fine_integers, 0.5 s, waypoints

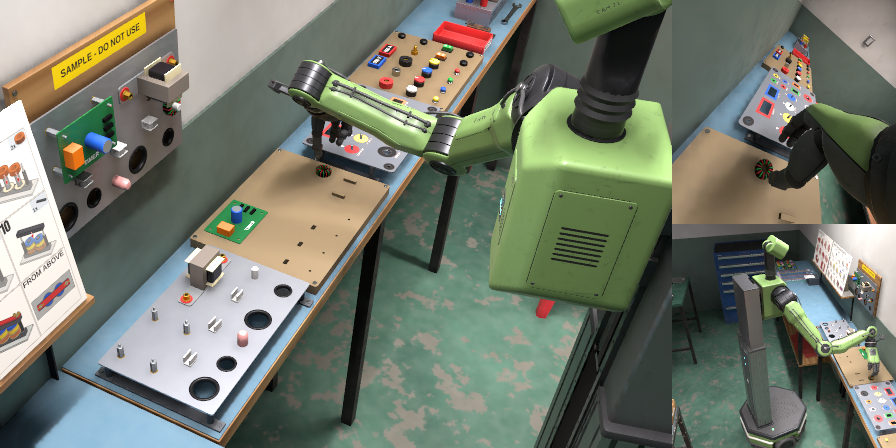R 442 -534 71, 0 0 -100, -40 -92 0, 48, tips 15 15 125, 23 78 125, 6 78 125, -10 40 66. Base. Camera 248 861 1011, 9 -77 -63, -98 -18 8
44220,-53444,7145,-30755,6356,29,4822,1498,1485,12467,2339,7794,12546,634,7820,12527,-995,4013,6639,0,0,0

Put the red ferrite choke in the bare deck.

44438,-53032,1679,-31286,2850,67,4883,1495,1506,12467,2337,7809,12547,631,7868,12467,-976,4015,6680,1,0,8
